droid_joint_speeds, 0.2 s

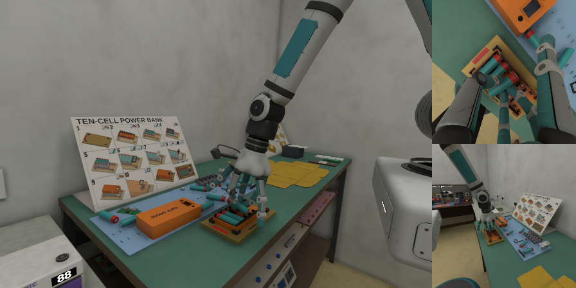R joints -1 14 138 22 18 84, 451 37 59, 18 12 -98, -22 -96 -16, 14, tips 0 -19 146, 95 -31 143, 8 10 146, -8 11 147, -89 -29 145. Torso joints 647. Base. Camera 221 526 305, 53 -83 -16, -84 -54 3

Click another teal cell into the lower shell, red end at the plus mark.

[-0.01, 0.02, -0.01, 0.01, -0.01, 0.00, 1.00, 0.000, 0.000, 0.000, 0.000, 0.000, 0.000, 0.006, -0.001, 0.001, -0.003, -0.005, 0.000, 0.000, 0.000, 0.000, 0.000, 0.000, 0.000, 0.00]
